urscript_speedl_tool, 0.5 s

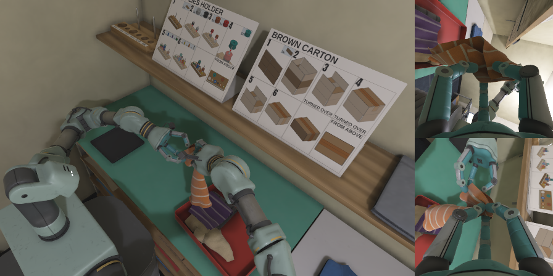R 11 649 572, -33 54 77, 66 -46 60, 1, tips 0 -5 148, 7 6 147, -8 9 148. L -31 729 621, 85 29 -44, 49 -75 45, 29, tips 0 26 144, 18 -10 142, -18 -10 142. Base. Camera 1043, 4 71 70, 100 -6 0

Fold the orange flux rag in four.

speedl(in_tool([0.000, 0.000, 0.000, 0.00, 0.00, 0.00]), a=5) # right
rq_move(185) # right
set_thumb([0.000, 0.000, 0.000]) # right
set_index([0.000, 0.000, 0.000]) # right
set_middle([0.000, 0.000, 0.000]) # right
speedl(in_tool([-0.004, 0.002, 0.000, 0.00, 0.00, 0.00]), a=5) # left
rq_move(232) # left
set_thumb([0.000, 0.001, 0.008]) # left
set_index([0.011, -0.005, 0.014]) # left
set_middle([-0.011, -0.007, 0.014]) # left
set_base([0.000, 0.000, 0.000])
